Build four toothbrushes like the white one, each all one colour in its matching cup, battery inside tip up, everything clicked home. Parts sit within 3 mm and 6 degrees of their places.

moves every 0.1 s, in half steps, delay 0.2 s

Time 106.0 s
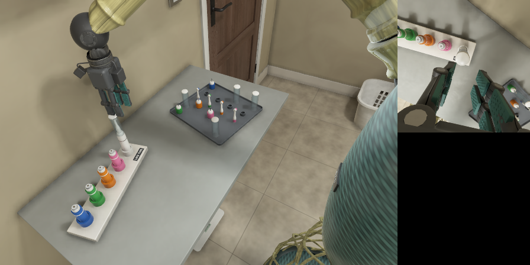C547 R433617397499600500531500595039e535499410

R566528584e549502552
R565526582e550502551
R567526581e549504549
R568528583e551506548
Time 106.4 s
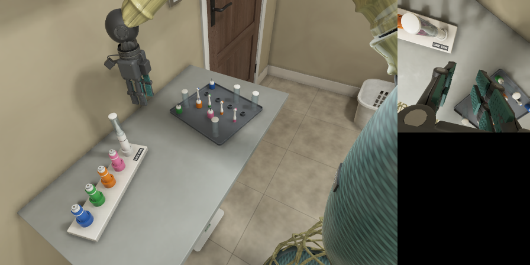C547 R447623415499600500531500595039e547499422

R565526582e551508548
R565524582e553510547
R566526584
R565526582
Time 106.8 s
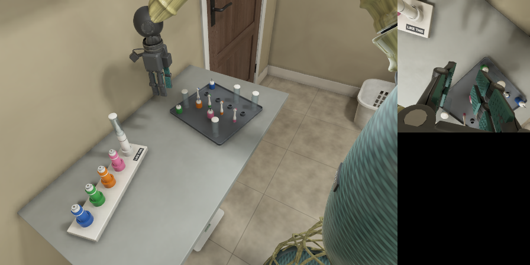C547 R461629434500600500531500595039e558500433

R565526582
R568528583e556520545
R566528584e559524546
R566526584e556524541
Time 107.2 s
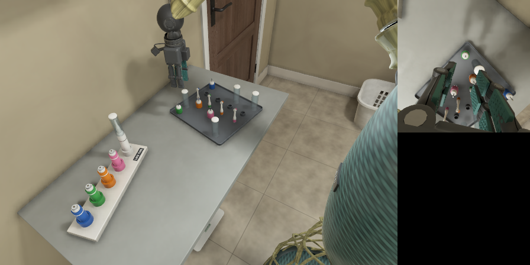C547 R475635452500600500531500595039e570502443

R565526582e554524537
R565526582
R565530582
R563536579
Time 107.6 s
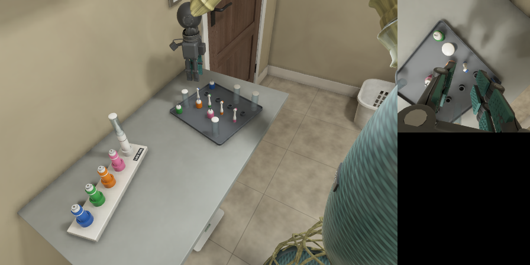C547 R490641470500600500531500595039e583508452

R556544571e539538532
R547546560
R533542538
R516534518
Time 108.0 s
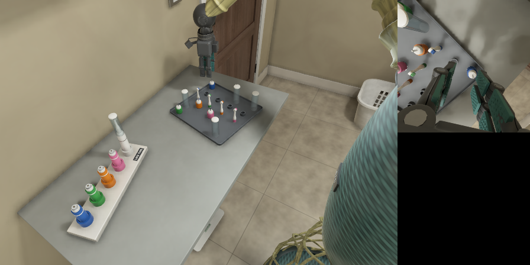C547 R503649487500600500531500595039e593515459

R504518502
hold
R499498498500498500500
hold
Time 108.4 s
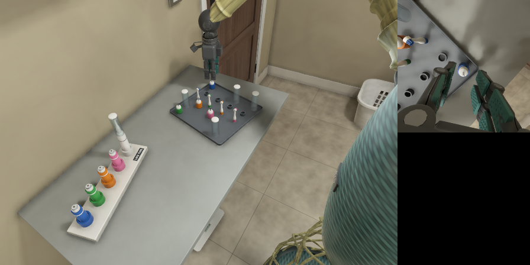C547 R506655491500600500531500595039e594519462

R499498498500500500500
R499500498
R499516498
R499536498
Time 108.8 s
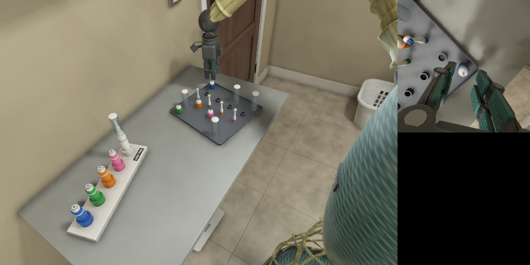C547 R506655491500600500530500595039e594519462

R499554498
R500558500e479532511
R500542500e487526510
R502518499
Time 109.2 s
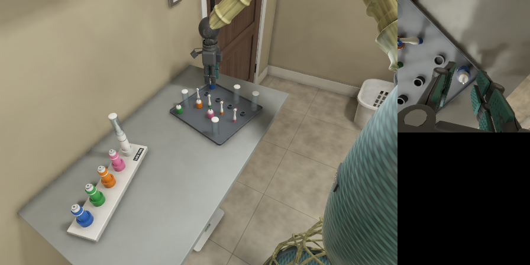C547 R506664491500600500530500595039e591523463

hold
hold
R499500498
R500500500500500500461
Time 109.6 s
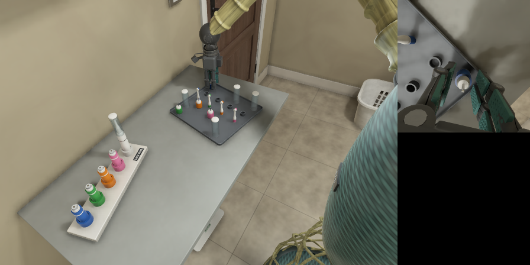C547 R506668491500600500530500595039e589526464

hold
hold
hold
hold
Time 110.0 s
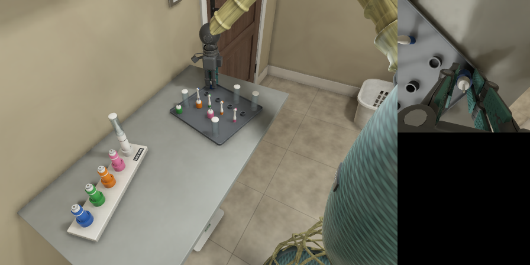C547 R506668491500600500530500595025e589526464

hold
R499484498
R499464498
R499434498
R497414492e531458486
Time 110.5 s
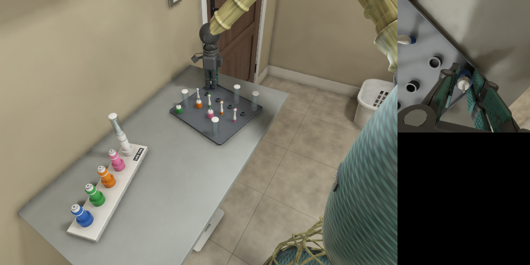C547 R506667491500600500530500595024e589526464

R484410474e521454480
R471424452e500454474
R454442430e474458469
R444460413e458462467
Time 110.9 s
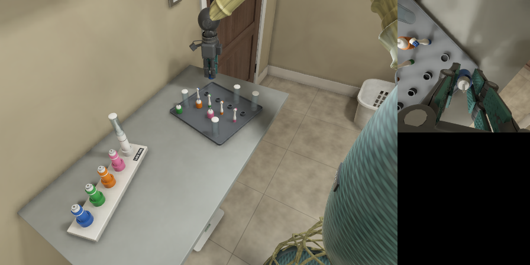C547 R505651489499600500530500595024e595517461

R441476407e446468465
R441484405e443474465
R441490405e442480463
R437490402e438482461
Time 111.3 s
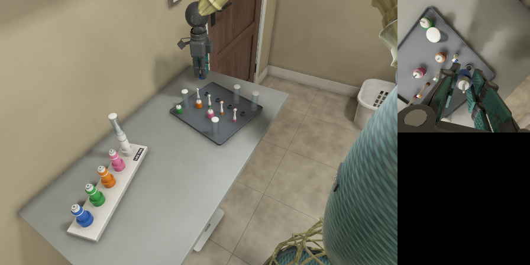C547 R494642472500600500530500595024e586508454

R437490402e435482460
R437490402e436484457
R440492403e438488456
R441492405500500500500e439490455
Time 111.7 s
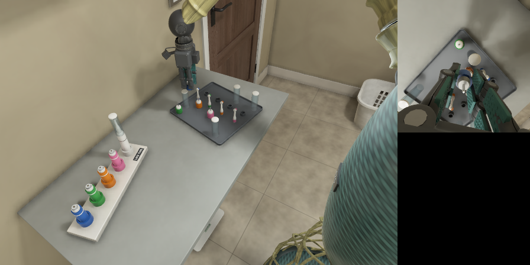C547 R480640451500600500530500595024e572504445

R438490404e438490453
R438490404e439492451
R439490406e442494449
R439490406e441498447
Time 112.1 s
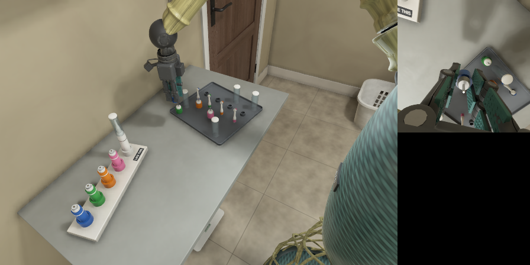C547 R467638430500600500530499595024e558501434

R439492406e443500446
R439492406e443502446
R438490404e445504445
R440490403e446506444
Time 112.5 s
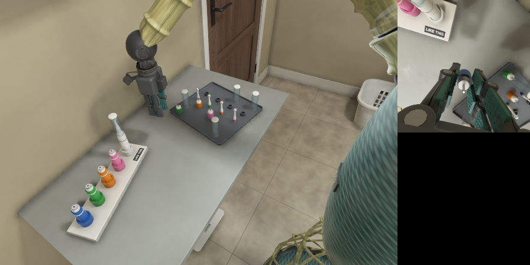C547 R454636410501600500530500595024e545500422

R439492406e447510441
R439492406e449510440
R438492404e449514440
R438492404e450516439
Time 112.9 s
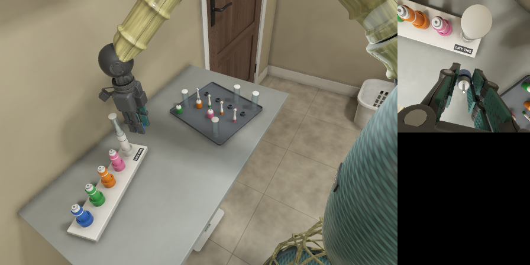C547 R441635389501600500530500595024e533501410

R438492404e452518438
R439490406e454520437
R441492405e456524436
R439492406e456526433
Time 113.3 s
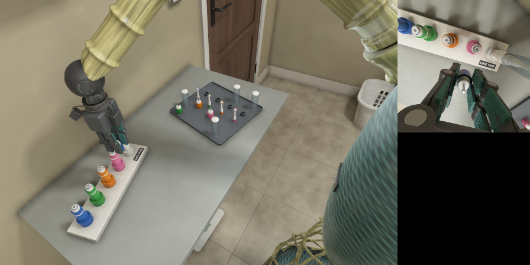C547 R427633368501600500530500595024e522505396

R439492406e456530433
R439494406e456534433
R442500409e459540434
R448508419e462542439
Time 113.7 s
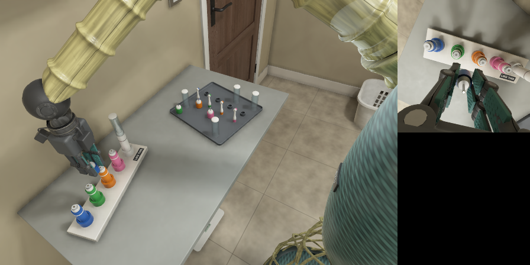C547 R414631347501600500530500595024e512511382

R464518442e471536457
R481520469e483524476
R494514490e493512493
Re497504499
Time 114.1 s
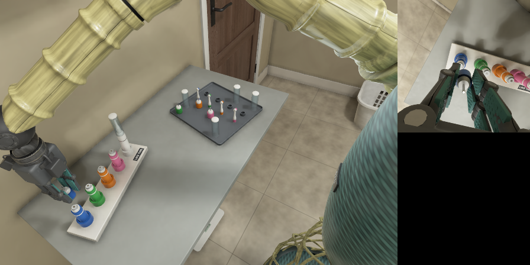C547 R404633330501600500530500595024e504519369

hold
hold
hold
hold
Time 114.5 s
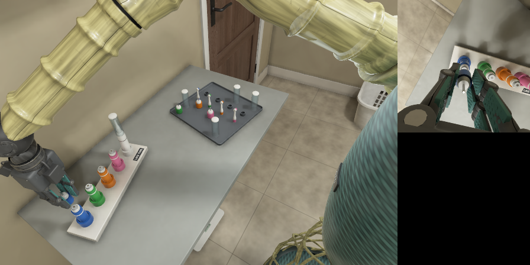C547 R403635329500600500530500595024e503521368

R501500502
hold
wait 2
R500512500
R500526500
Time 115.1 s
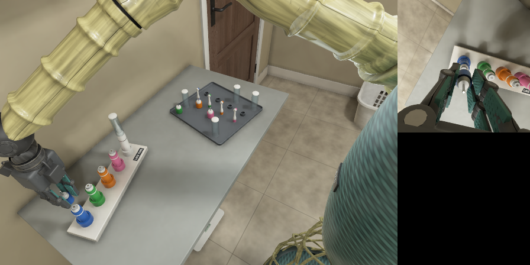C547 R403635329500600500530500595024e503521368

R500538500
R501540502
R501532502
R500522500
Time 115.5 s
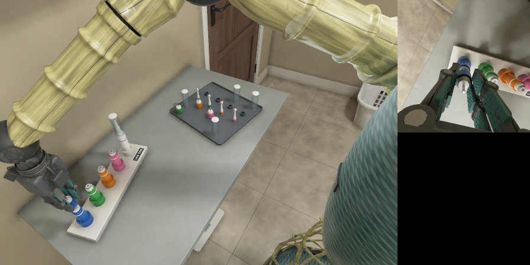C547 R403641329500600500530500595024e502524368

R500518500
R500520500
R500520500
R502528499
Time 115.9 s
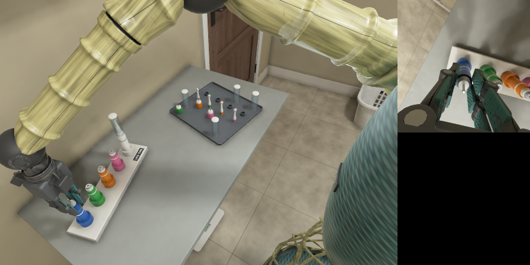C547 R403646329500600500530500595024e500527367

R502528499502500499500e494516501
hold
hold
hold
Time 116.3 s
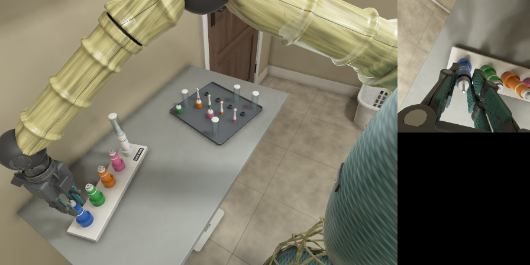C547 R403646329499600500530500595024e500527367

R500514500
R500502500
R500494500
R503488501
hold
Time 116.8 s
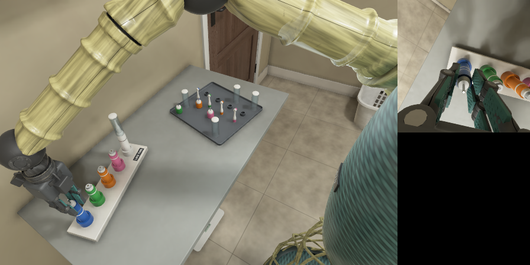C547 R403646329500600500530500595024e500527368

hold
hold
R500506500
R500510500
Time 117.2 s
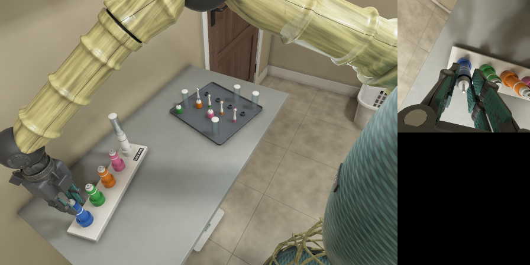C547 R403644329500600500530500595024e501526368

R500508500
R500502500500500500514
hold
hold
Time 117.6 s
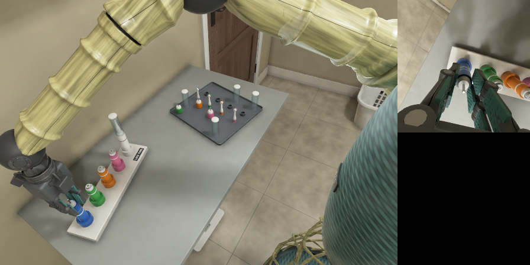C547 R403646329500600500530500595024e500527367

hold
hold
hold
R500484500
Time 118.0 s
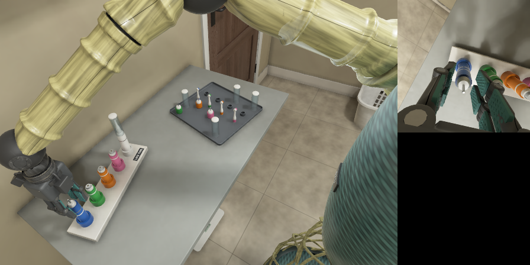C547 R403646329500600500530500595039e500527367

R500464500
R502434499
R503412501e522456505
R501396502e526452508
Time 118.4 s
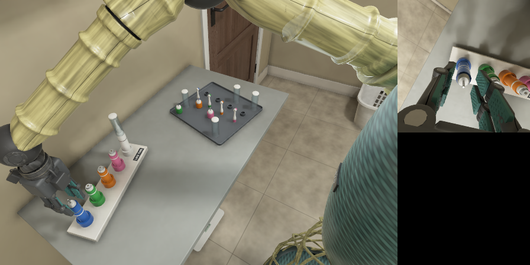C547 R403641329500600500530500595039e501525367

R503398505500498500500e527454509
R516416523500490500500
R530438545499480498500
R542466568499470498500
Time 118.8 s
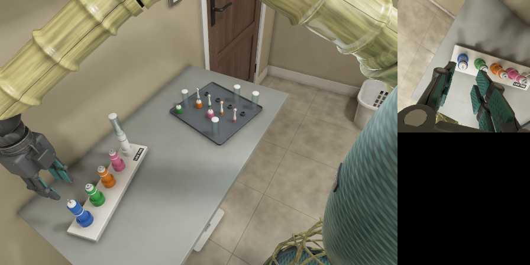C547 R404618331499600500527500596039e509512370

R550488584500464500483
R555504588500462500500e541480590
R556512587501462497500e541492592
R555518588501462497500e540498588
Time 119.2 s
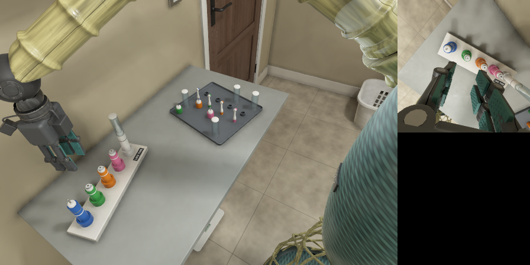C547 R413614346499600500506500600034e515506381

R555520588500462500500e544498583
R556518587500460500500e547500584
R556516587502460499500e546504582
R555518588502462499500
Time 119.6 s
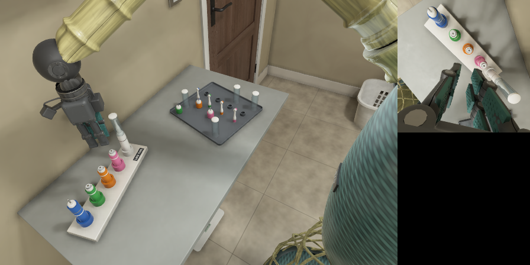C547 R425617365499600500477500597022e525504401

R554520587499462498500
R554520587499462498500
R555518588502462499500e556518576
R556518587502462499500e559522576
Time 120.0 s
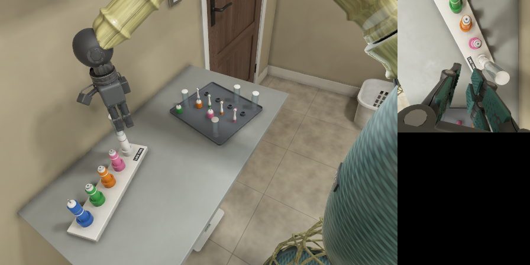C547 R437621384500600500450500587022e536505418

R556518587500462500500
R555518588500462500500
R554518587502462499500e562526565
R554518587502462499500
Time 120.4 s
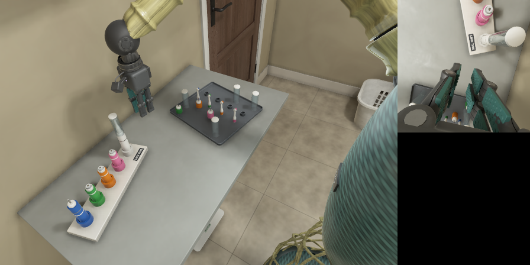C547 R449625403499600500427500569022e549510435

R555520588499462498500
R555518588500462500500
R555518586502462499500e568532552
R555516586502462499500e569536551
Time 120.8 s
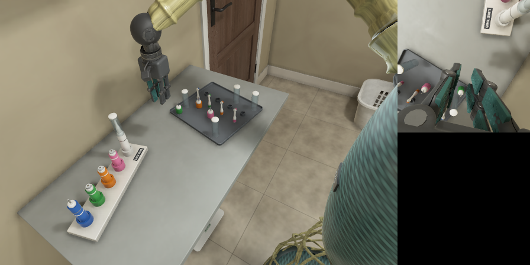C547 R460629423500600499411500545022e563515448

R555518588500462500500e569536547
R555518588500460500500e568534542
R555520586502460499500e568534538
R554522587502462499500e566536534
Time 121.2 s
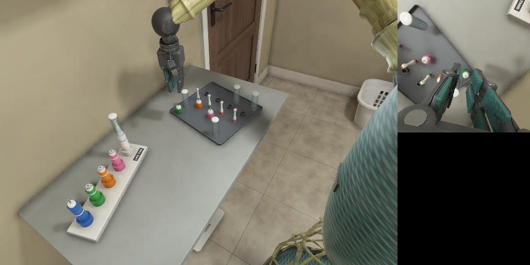C547 R472633442499600499402499518022e579522459

R554526587500462500500e562540532
R549536580500464500500e555540527
R545544569502470499500e542538523
R528542546502480499500
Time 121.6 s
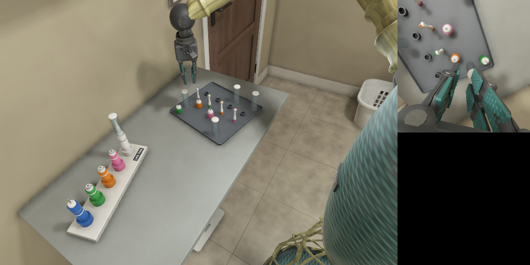C547 R484638461499600499401499489022e593531467

R513532520502490499500
R505518504
hold
hold
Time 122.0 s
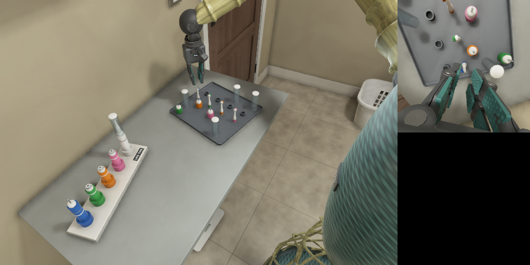C547 R489647469500600500403500476022e599537471

hold
hold
R498500497
R497498495
hold
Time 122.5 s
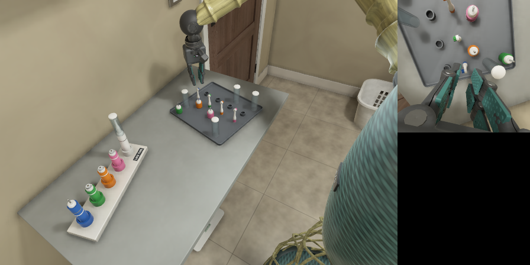C547 R490647469500600500403500476022e599537471

hold
R502500499
hold
R501506497
R500516496
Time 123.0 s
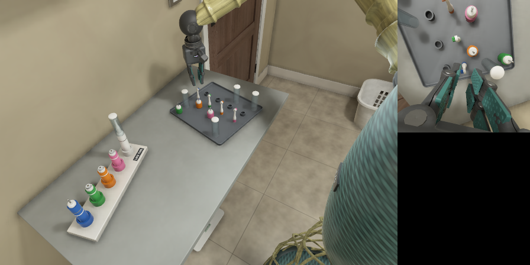C547 R489647469500600500403500476022e599537471

R500530496
R498540497
R499546498
R499548498e487526506
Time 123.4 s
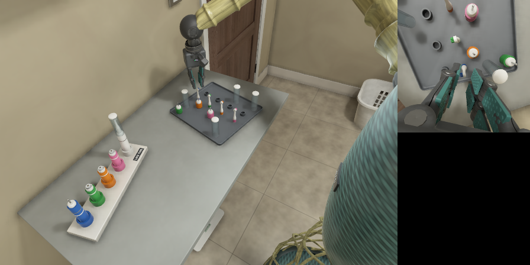C547 R489652468500600500403500476022e597538471

R500548500
R500548500
R499544498
R501538497
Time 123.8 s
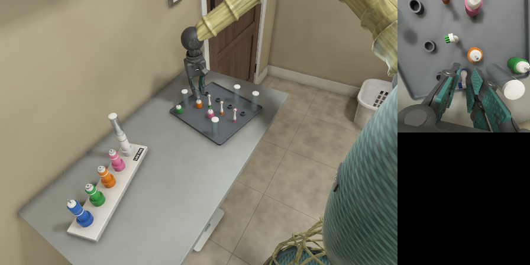C547 R489662468500600500403500476022e594543472

R500526500
R500516500
hold
R501500497
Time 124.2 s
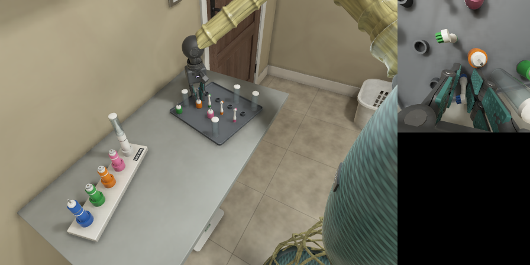C547 R489670468500600500403500476022e591546472

R502498499500500500478
hold
hold
R499500498
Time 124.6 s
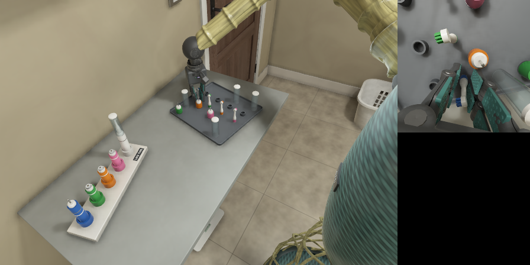C547 R489670468500600500403500476008e590546472

hold
hold
hold
R499484498
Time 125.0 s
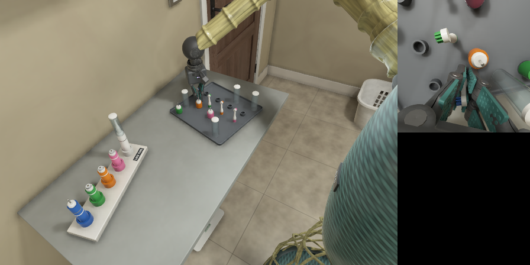C547 R489670468500600500403500476005e590546472

R499464498e517490501
R501432497
R500412496
R489404483500504500500
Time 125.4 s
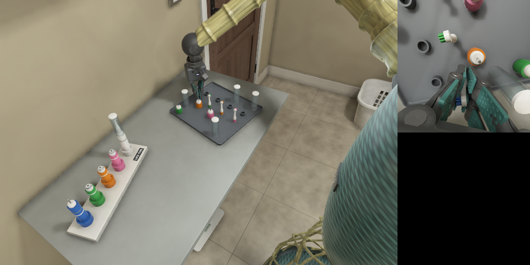C547 R489665468500600500403500476005e592545472

R477412463500508500500e502462487
R462430439500512500500e475466482
R449448421499516498500e452462476
R442464409499520498500e434464470
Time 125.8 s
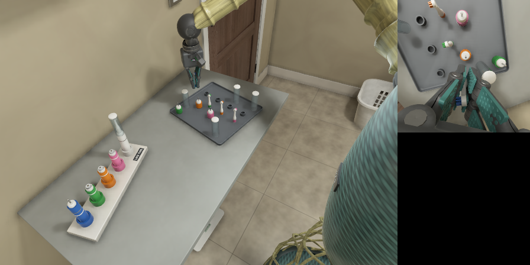C547 R486646463499600500402499480005e596536470

R441474405500522500500e431468468
R443482404500522500500e429470464
R440484403498520501500e425472459
R438484404500520500500e424476457
